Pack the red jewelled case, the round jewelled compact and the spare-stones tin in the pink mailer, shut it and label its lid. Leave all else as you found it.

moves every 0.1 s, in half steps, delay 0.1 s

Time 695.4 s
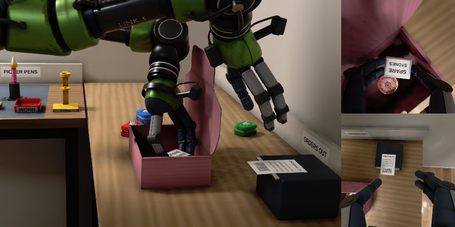C516 R537552451543589515532500405071t500455646i512544647m488544647e434518433 L505590496525595483444500417052t500534645i512465646m488465646e419517538

L497526501
hold
hold
hold
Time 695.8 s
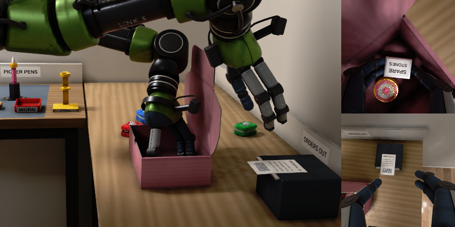C516 R537552451543589515532501405071t500455646i512544647m488544647e434518433 L505595496525595483444500417052t500534645i512465646m488465646e420516537

hold
Lt500494500i500505500m500504500
Lt500501500i500501500m500501500
Lt500501500i500498500m500498500
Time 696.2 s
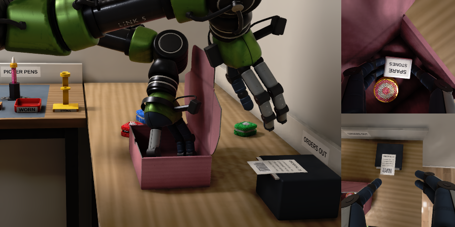C516 R537552451543589515532501405071t500455646i512544647m488544647e434518433 L505595496525595483444500417053t500535645i512465646m488465646e420516537

Lt500502500i500497500m500497500
Lt500503500i500496500m500495500
Li500496500
Li500498500m500495500
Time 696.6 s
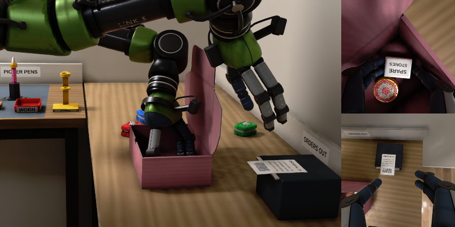C516 R537552451543589515532501405071t500455646i512544647m488544647e434518433 L505595496525595484444500417058t500538645i512462646m488463646e420516537

hold
Lm500496501
hold
Lm500497501
